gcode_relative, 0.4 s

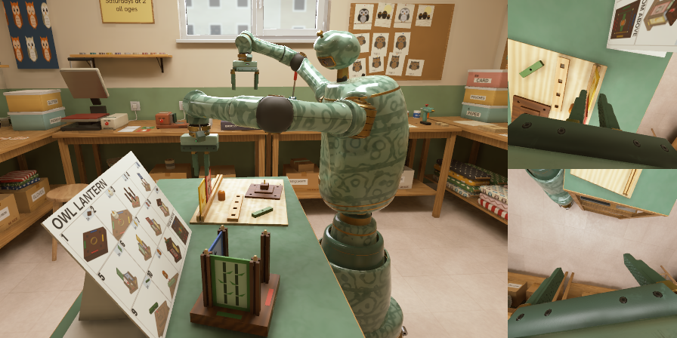R 505 -341 396, 1 2 -100, 82 57 2, 110. L 560 282 168, 0 0 -100, 100 9 0, 22. Base. Camera 289 1186 481, 11 -94 -31, -99 -11 0

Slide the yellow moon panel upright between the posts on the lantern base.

T2 G91 G1 X4.2 Y-9.6 Z-13.6 A0.3 B0.3 C-1.6 S21.8
